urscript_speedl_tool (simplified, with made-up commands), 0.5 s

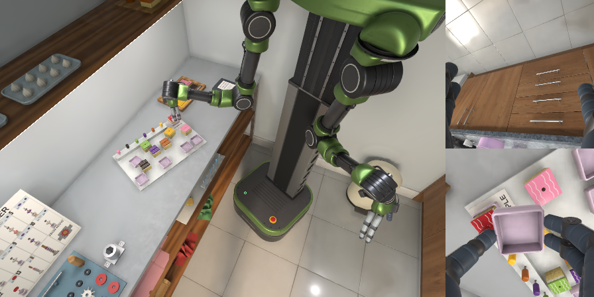R -286 992 963, 0 100 -1, 32 -1 -95, 50, tips 0 -34 145, 12 34 146, -12 34 146. L 532 905 300, 8 90 -42, 84 16 52, 126, tips 0 75 145, 12 -74 147, -12 -74 147. Base. Camera 1119, -2 81 59, 100 3 0

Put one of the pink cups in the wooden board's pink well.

right: speedl(in_tool([0.059, -0.229, 0.001, 0.01, 0.00, 0.60]), a=5)
right: rq_move(182)
right: set_thumb([0.000, 0.000, 0.000])
right: set_index([0.000, 0.000, 0.000])
right: set_middle([0.000, 0.000, 0.000])
left: speedl(in_tool([0.000, 0.000, -0.001, 0.00, 0.00, 0.00]), a=5)
left: rq_move(0)
left: set_thumb([0.000, 0.000, 0.000])
left: set_index([0.000, 0.000, 0.000])
left: set_middle([0.000, 0.000, 0.000])
set_base([0.000, 0.000, 0.000])
